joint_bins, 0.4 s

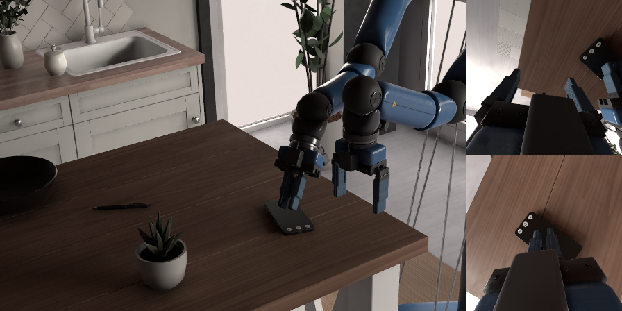R joints -30 49 45 0 -54 0, 737 168 38, 55 32 -77, 50 -86 0, 14. L joints 11 49 66 0 -115 0, 671 331 102, 0 0 -100, 19 -98 0, 94. Torso joints 818. Camera 1568 1433 854, -44 -80 -42, -86 50 -5

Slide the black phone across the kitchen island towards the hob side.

130 128 118 129 138 126 38 128 128 127 128 129 128 255 128
